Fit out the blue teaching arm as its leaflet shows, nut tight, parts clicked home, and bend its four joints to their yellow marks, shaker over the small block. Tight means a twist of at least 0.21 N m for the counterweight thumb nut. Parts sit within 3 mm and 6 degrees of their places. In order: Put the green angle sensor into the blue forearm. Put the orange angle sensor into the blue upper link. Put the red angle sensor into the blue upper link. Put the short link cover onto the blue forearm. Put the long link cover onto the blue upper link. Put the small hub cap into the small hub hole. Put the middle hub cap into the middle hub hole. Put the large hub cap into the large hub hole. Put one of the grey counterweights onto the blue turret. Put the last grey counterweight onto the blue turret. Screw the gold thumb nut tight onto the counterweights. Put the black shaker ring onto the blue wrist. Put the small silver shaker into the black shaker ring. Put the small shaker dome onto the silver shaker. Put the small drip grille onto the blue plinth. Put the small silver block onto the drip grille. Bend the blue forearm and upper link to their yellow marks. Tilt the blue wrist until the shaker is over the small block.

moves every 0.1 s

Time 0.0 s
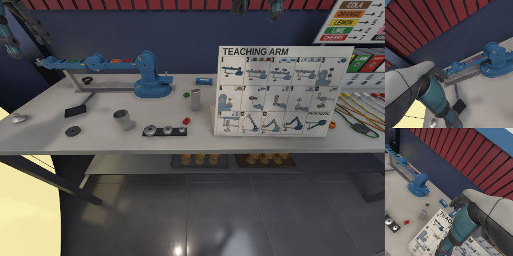C546 R531504344501600499477501597119t521486652i530630654m506630655e639501301 L382525357500600499523500403119t522514652i530370654m506370654e342533248 E487546

hold
R500498500 L500498500
R500494499e496503506 L500494499e503502504
R500488499e494502510 L500488499e505501507
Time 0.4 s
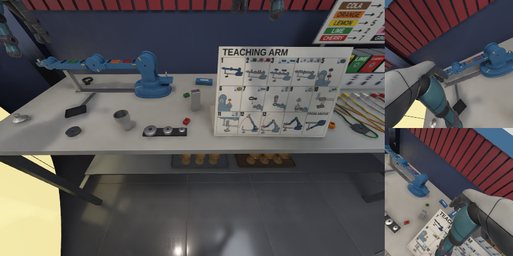C546 R531504344500600500477500597119t521486652i530630654m506630655e638503302 L382524357500600500523500403119t522514652i530370654m506370654e342535249 E487546

R500484500e494498510 L500483500e506496507
R500479500e494491508 L500479500e506489506
R501475499e493488507 L500475499e506486506
R500472499501500500500e492486507 L500471499e507485508
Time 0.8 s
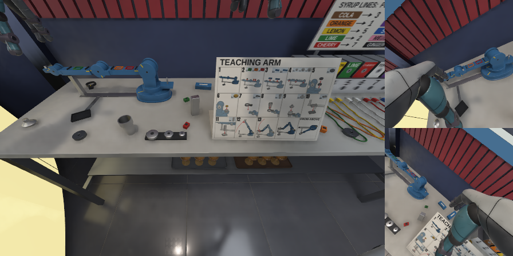C546 R531503346500600500477500597119t521486652i530630654m506630655e635508308 L382523359500600500523500403119t522514652i530370654m506370654e344540254 E487546

R500473499e493485506 L500473500e507484507
R500476500e495483504 L500476501e505482504
R500477500e495482503 L500477500e504482502
R500476500e495482503 L501476500501500500500e504482502
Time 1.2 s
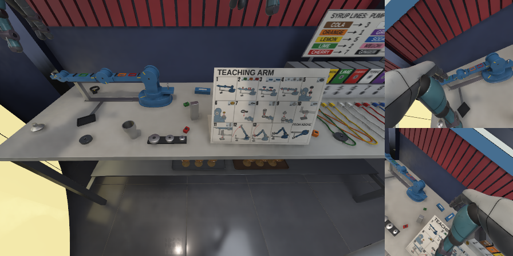C546 R530502349500600500477500597119t521486652i530630654m506630655e632512312 L381522361500600500523500403119t522514652i530370654m506370654e346542259 E487546

R500476500e496481502 L500476500e504481502
R500477500e497480501 L500477500e504480502
R500475500e496479501 L500474499e505479503
R500475500e496479501 L500474499e505479503
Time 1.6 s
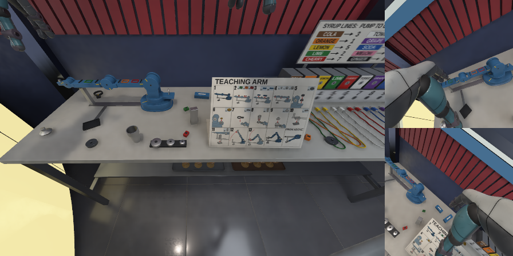C546 R530502351500600500477500597119t521486652i530630654m506630655e630514315 L381522364500600501523501403119t522514652i530370654m506370654e347544262 E487546

R500475500e497479500 L500475500e504478502
R500478500e498481500 L500479500e504480501
R500477499e497481500 L500478500e504480501
R500479499e498481499 L500478500e504481500
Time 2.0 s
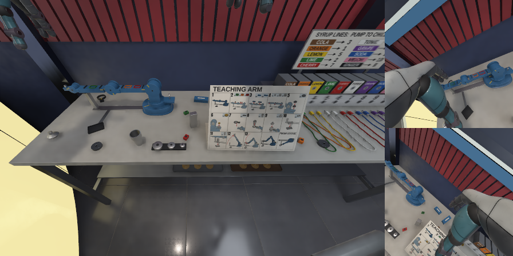C546 R529502353500600500477500597119t521486652i530630654m506630655e628515317 L380522366500600501523501403119t522514652i530370654m506370654e348545265 E487546

R500479499e499481498 L500479500e505481500
R500478500e499480497 L500478500e505480500
R500479500e499480497 L500479500e505480499
R500480501e499481497 L500480500e506481499
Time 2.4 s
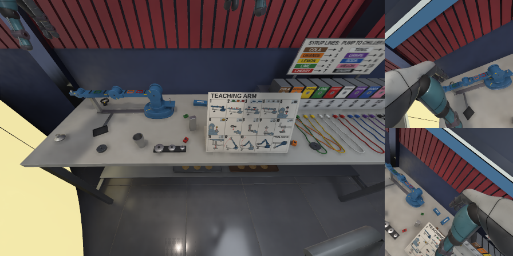C546 R528504357500600500477500597119t521486652i530630654m506630655e627518320 L379524370500600501523501403119t522514652i530370654m506370654e350548269 E487546

R500482501e499481496 L500482500e506481498
R500486501e501483495 L500487501e506484496
R500494502e500491497 L500496501499500500500e506492499
R499499503499500500500e498498500 L500500502499500500500e506500502
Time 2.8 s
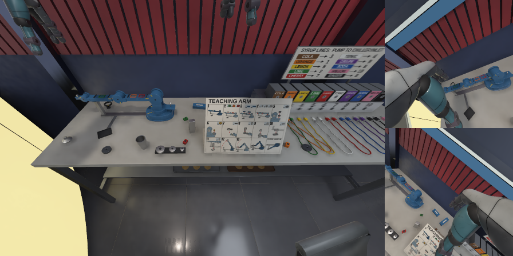C546 R527509363500600500477500597119t521486652i530630654m506630655e626521323 L378529375500600500523500403119t522514652i530370654m506370654e351551273 E487546

Re497503503 L499505502e503505503
hold
hold
hold
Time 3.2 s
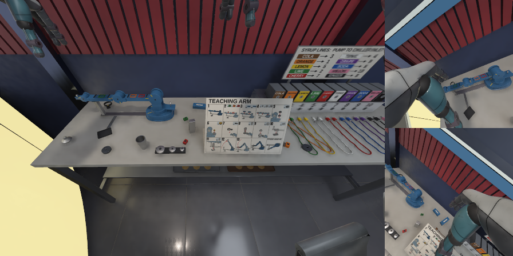C546 R527509363500600499477501597119t521486652i530630654m506630655e625521323 L378530375500600499523499403119t522514652i530370654m506370654e352553273 E487546

hold
E513494
E537483
R500500501 E560473
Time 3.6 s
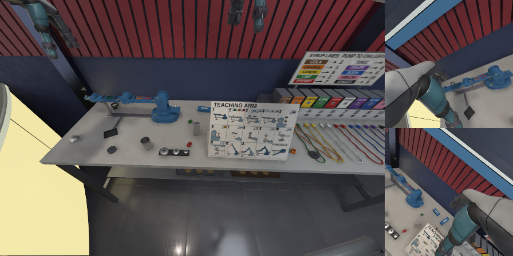C544 R537510360500600499484501599119t521486652i530630654m506630655e631522313 L389530383500600500515500401119t522514652i530370654m506370654e355553283 E491545

L500499500 E566470
E550477
hold
hold
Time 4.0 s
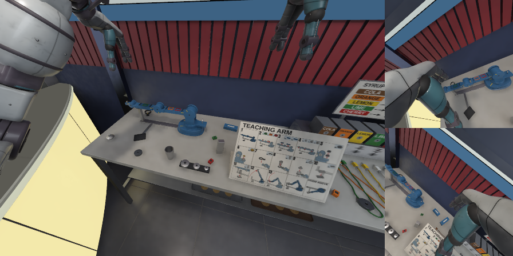C538 R562512348500600499505501600119t521486652i530630654m506630655e646524284 L423532401500600500495500400119t522514652i530370654m506370654e369555310 E503539

hold
hold
hold
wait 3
R498501499500500501500
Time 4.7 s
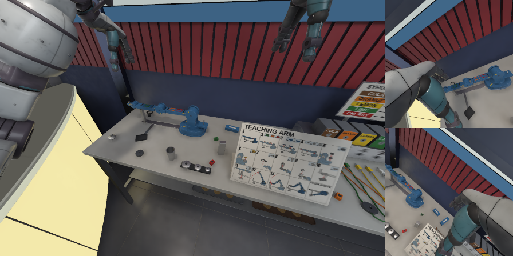C538 R563512348500600499505501600119t521486652i530630654m506630655e646524283 L424532402500600500494500400119t522514652i530370654m506370654e370555311 E503539

R496502499499500503500
R493504499498500506500
R491505499498499508500e503503496
R489506498497499510500e505504494
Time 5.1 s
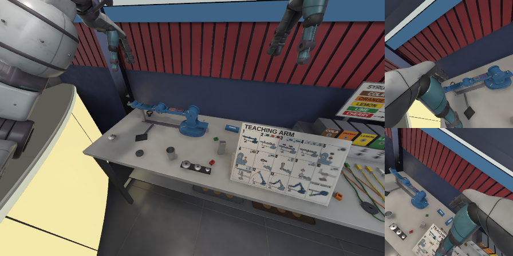C538 R559514347492600497504504600119t521486652i530630654m506630655e647526282 L424532402500600500494500400119t522514652i530370654m506370654e370555311 E503539

R487505496496500512500e505504494
R484507495494501515500e505506494
R482506494493501517500e506508493
R480505492492501519500e507508491
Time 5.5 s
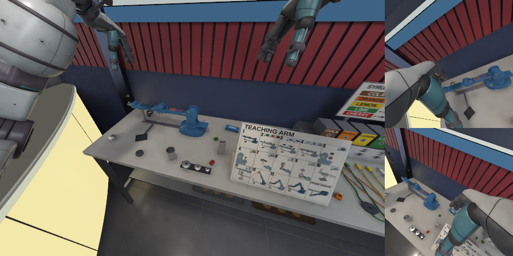C538 R551516344471595488504513599119t521486652i530630654m506630655e649528280 L424532402500600500494500400119t522514652i530370654m506370654e370555311 E503539

R479503491491502522500e508509489
R478500489489503524500e508511489
R477497488487503526500e508512489
R477493487485504527500e509513488
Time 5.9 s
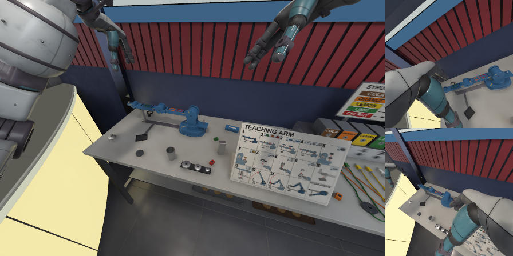C538 R540515339441577476500530595119t521486652i530630654m506630655e652532276 L424532402500600500494500400119t522514652i530370654m506370654e370555311 E503539

R479489487482506529500e509511486
R481483488480507531500e510512484
R484478489477507532500e510512483
R488474492474508533500e510513483
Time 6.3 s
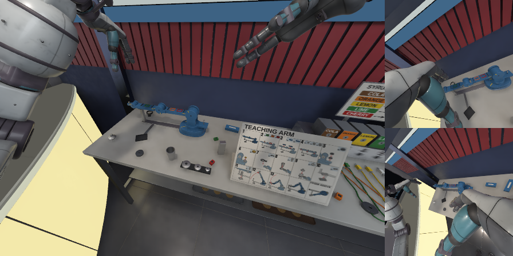C538 R531506334413537466491555583119t521486652i530630654m506630654e655537270 L424532402500600500494500400119t522514652i530370654m506370654e370555311 E503539

R493468495472509534500e511512480
R499466500469510535500e510514481
R506462505466510536500e510511479
R514463512463510536500e510510478
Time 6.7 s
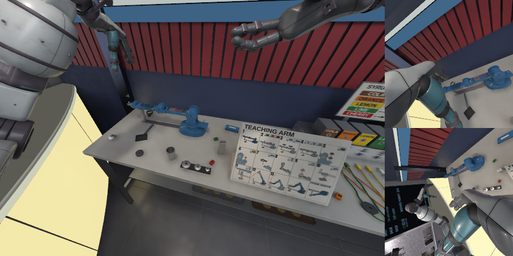C538 R531489335405478476468577555119t521486652i530630654m506630654e659541263 L424532402500600500494500400119t522514652i530370654m506370654e370555311 E503539

R522464518461510536500e510509477
R530468525459510537500e509510477
R538473531458510537500e509509476
R545479536457509538500e509507475
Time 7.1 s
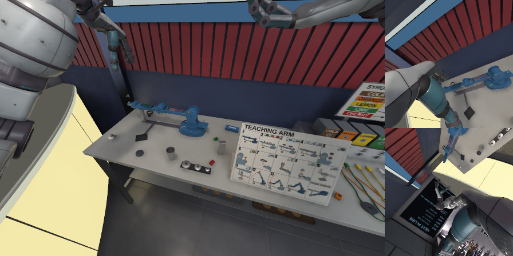C538 R545475348429432517434573516119t521486652i530630654m506630654e663544254 L424532402500600500494500400119t522514652i530370654m506370654e370555311 E503539

R550489540455509539500
R555500543454509539500
R559511543455508539500
R561522542455508540500
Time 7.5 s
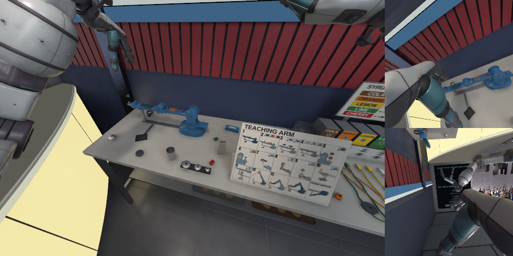C538 R569475367474433569405529491119t521486652i530630654m506630654e666546244 L424532402500600500494500400119t522514652i530370654m506370654e370555311 E503539

R562532538455509540500
R561536528458510539500
R561534514462512537500
R561532501464514535500
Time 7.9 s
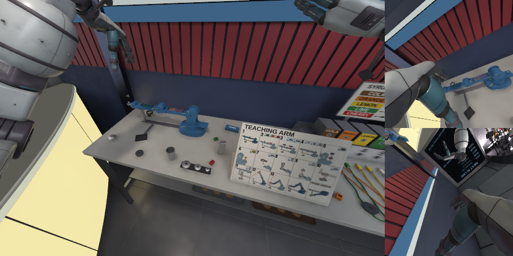C538 R596491378511480597404473506119t521486652i530630654m506630654e668544232 L424532402500600500494500400119t522514652i530370654m506370654e370555311 E503539

R561533490466516533500
R561538484468517532500
R559542481471519529500
R558543478473520527500
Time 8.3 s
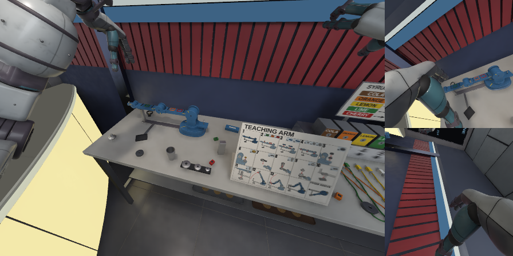C538 R622509372533532589429446545119t521486652i530630654m506630654e670539216 L424532402500600500494500400119t522514652i530370654m506370654e370555311 E503539

R553543473475520525500
R547541469476520524500e499493470
R540539466477520524500e498496476
R535537466479521524500
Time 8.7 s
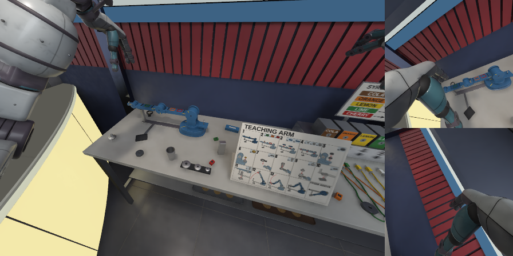C538 R641528358536570562466448578119t521486652i530630654m506630654e670535202 L424532402500600500494500400119t522514652i530370654m506370654e370555311 E503539

R530536467481521523500
R526532467483521521500
R522528467484520520500
R518525467486520518500
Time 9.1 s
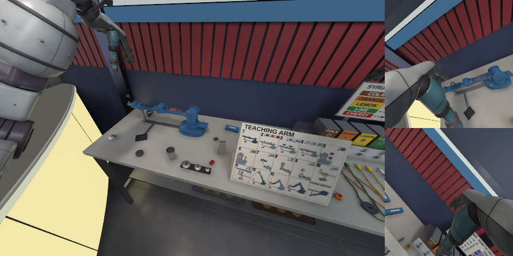C538 R651542343525590535505463593119t521486652i530630654m506630654e668533194 L424532402500600500494500400119t522514652i530370654m506370654e370555311 E503539

R515522467487519516500
R513519469488517514500
R511516471489516512500
R509514473490515510500
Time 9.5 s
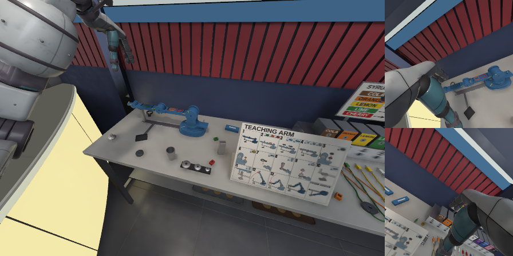C538 R655550329512598515533482592119t521486652i530630654m506630654e667531189 L424532402500600500494500400119t522514652i530370654m506370654e370555311 E503539

R507512476491514509500
R505510479492512508500e499500496
R504508482493510506500e500502497
R503506485495508505500
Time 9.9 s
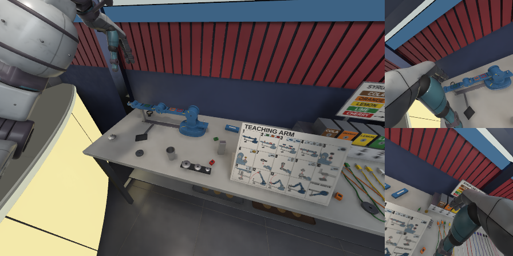C538 R657554320503600504550495587119t521486652i530630654m506630654e667531186 L424532402500600500494500400119t522514652i530370654m506370654e370555311 E503539

R503503488496506504500
R502504491497504503500
R501501495498503501500
hold
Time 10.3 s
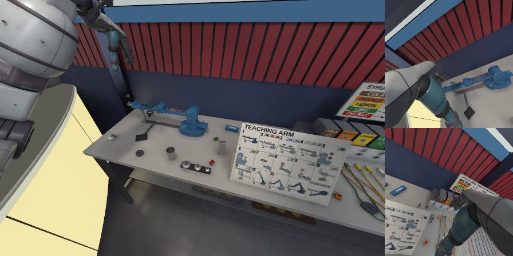C538 R658555317500600500555500584119t521486652i530630654m506630654e666530185 L424532402500600500494500400119t522514652i530370654m506370654e370555311 E503539

hold
hold
B503499499
B514495497
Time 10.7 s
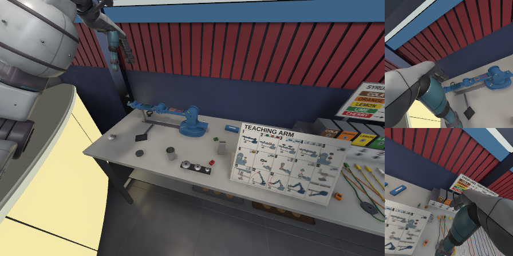C538 R658555317500600500555500584119t521486652i530630654m506630654e666530186 L424532402500600500494500400119t522514652i530370654m506370654e370555311 E503539

B528491495
B537488494
B534489495
B521493497
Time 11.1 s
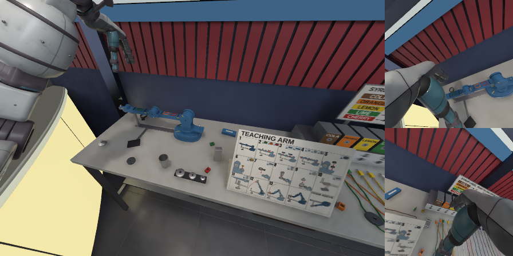C539 R658556317500600499555501584119t521486652i530630654m506630654e665530182 L424533402499600499494499400119t522514652i530370654m506370654e368555307 E503539

hold
hold
hold
hold
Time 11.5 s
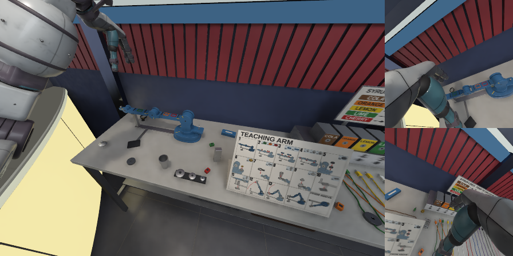C538 R658554317500600501555499584119t521486652i530630654m506630654e667531188 L424531402500600501495501400119t522514652i530370654m506370654e371555314 E503539

hold
hold
hold
hold
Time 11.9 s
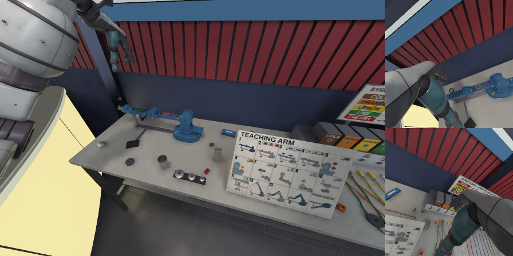C538 R658556317500600500555500584119t521486652i530630654m506630654e666530184 L424533402500600499494499400119t522514652i530370654m506370654e369555310 E503539

hold
hold
L515508501500499500500t500498501i500502501m500502500e498496499
L530516502500498500500t500495501i500506501m500506500e500496501
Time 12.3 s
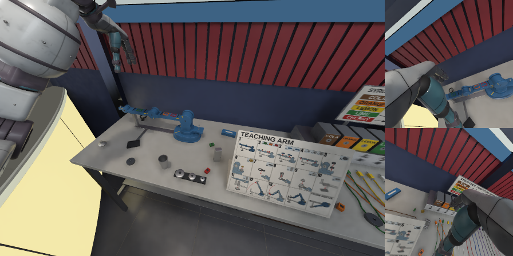C538 R658555317500600500555500584119t521486652i530630654m506630654e667530185 L428534401500600500495500400119t522512652i530372654m506371654e370555311 E503539

L542522499500497500500t500492501i500508501m500509500e509503507
L548524497500497500500t500490501i500509500m500510500e517511512
L552526496500496500500t500490500i500509500m500510500e522513514
L553528497500496500500t500489500i500510500m500511500
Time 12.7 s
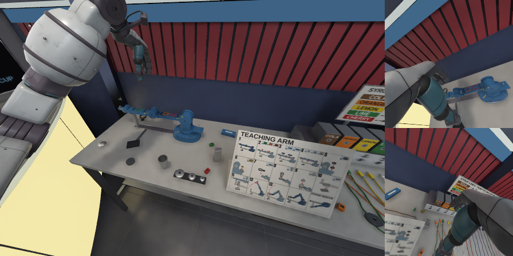C538 R658555317500600500555500584119t521486652i530630654m506630654e666530185 L447544400500600500501500400095t522500653i530385655m506384654e375558315 E503539

L553527498500496500500t500490500i500510500m500511500e522506513
L553528498500497500500t500489500i500510500m500511500e519500512
L552526498500497500500t500489500i500510500m500511500e522501513
L552528497500497499500t500490500i500511500m500511500e528509515
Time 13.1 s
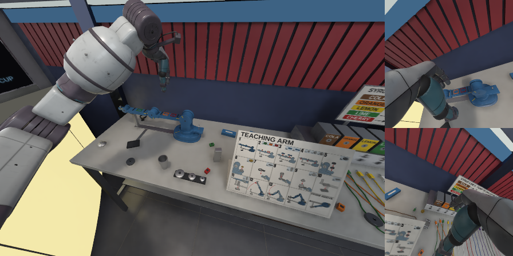C538 R658556317500600500555500584119t521486652i530630654m506630654e666530185 L469556399499600500505500400067t522486653i530398655m506399654e384559320 E503539

L551530497500496499500t500490500i500511500m500511500
L549532498500496500500t500491500i500511500m500510500
L547535498500496500500t500491500i500511500m500510500
L545538498500496500500t500491500i500506500m500505500
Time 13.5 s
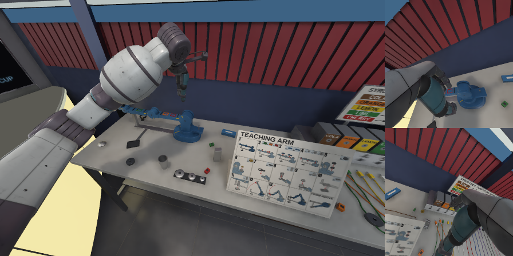C538 R658555317500600500555500584119t521486652i530630654m506630654e666530185 L488569398500600499511499401042t522475653i530412655m506412655e398565326 E503539

L542542497500496500500t500497500i500504500m500504500e528519506
L539544498500496500500t500497500e526519504
L535547498501496500500t500498499i500503499e524522502
L532550498500496500500t500492498i500506498m500503499e523525500
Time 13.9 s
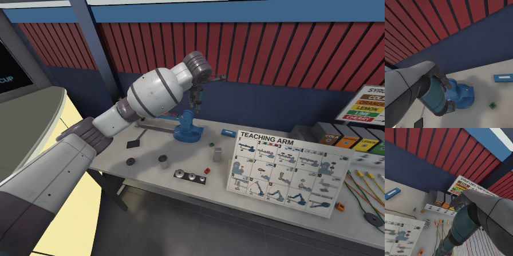C538 R658556317500600500555500584119t521486652i530630654m506630654e666530185 L504588397499600499517500401034t522470653i530416654m506414654e409574328 E503539

L528552498500496500500t499500500i501500500m499500500e520526498
L526552499501497500500t500497500i500501500m500501500e519525496
L524555499501497500500t500502501i500497501m500499500e517527495
L521555499500496500500e517526494
